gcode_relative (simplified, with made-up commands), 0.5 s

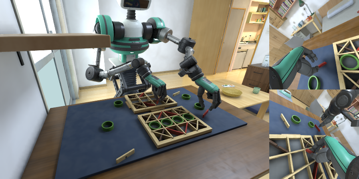R 502 -48 51, 14 -1 -99, 78 62 11, 0, tips 14 40 124, 23 55 125, 6 55 125, -10 43 56, -22 42 51. L 681 98 62, 11 4 -99, -93 -34 -12, 20, tips 15 -30 124, 24 -64 126, 7 -64 126, -10 -40 66, -22 -39 59. Base. Camera 1019 -441 384, -83 40 -40, 44 90 -1

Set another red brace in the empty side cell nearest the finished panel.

T1 G91 G1 X0.5 Y-1.8 Z-6.1 A3.2 B2.7 C0.0 S0.0
T2 G91 G1 X0.0 Y0.0 Z0.0 A0.0 B0.0 C0.0 S19.6
